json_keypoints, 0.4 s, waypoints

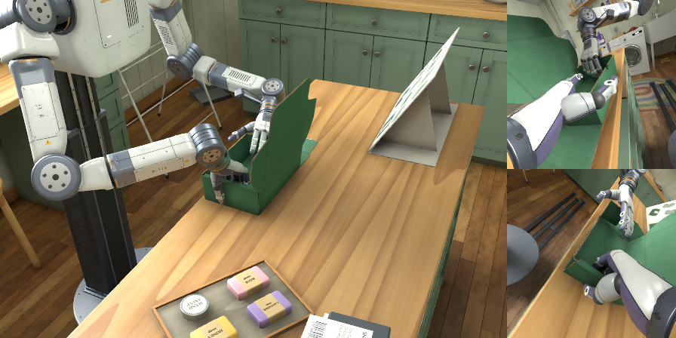R 414 -49 822, 0 -12 -99, 2 99 -12, 15, tips 15 35 123, 21 64 125, 4 65 124, -13 65 121, -28 65 109. L 388 169 812, -5 -51 -86, -43 79 -44, 74, tips 91 -59 83, 27 -143 97, 4 -153 102, -18 -145 97, -40 -123 85. Base. Camera 996 -985 1624, -39 74 -55, 89 45 -3
{"right": {"points": [414.8, -35.2, 941.6, 414.2, -66.6, 824.5, 414.8, -31.7, 820.4], "thumb": [15.4, 34.5, 122.6], "index": [21.2, 64.1, 124.5], "middle": [4.3, 65.2, 124.3], "ring": [-12.6, 64.5, 120.8], "little": [-27.6, 64.8, 108.9]}, "left": {"points": [393.8, 230.4, 915.2, 367.6, 205.8, 791.4, 407.9, 132.1, 833.1], "thumb": [91.2, -59.5, 82.9], "index": [26.7, -143.4, 97.0], "middle": [4.3, -153.2, 102.0], "ring": [-17.6, -144.7, 97.3], "little": [-39.9, -122.8, 85.1]}, "base": [0.0, 0.0, 0.000]}

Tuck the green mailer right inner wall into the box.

{"right": {"points": [414.7, -49.6, 943.6, 414.2, -63.1, 824.0, 414.4, -43.1, 823.4], "thumb": [16.7, 46.1, 118.9], "index": [20.4, 53.5, 121.6], "middle": [4.3, 60.9, 123.3], "ring": [-12.6, 63.5, 120.8], "little": [-27.4, 62.3, 108.9]}, "left": {"points": [393.7, 230.5, 914.9, 367.5, 206.0, 791.1, 407.9, 132.1, 832.9], "thumb": [91.0, -59.5, 83.0], "index": [26.7, -143.8, 96.6], "middle": [4.3, -154.0, 101.5], "ring": [-17.5, -144.7, 97.3], "little": [-40.0, -122.8, 85.0]}, "base": [0.0, 0.2, 0.000]}
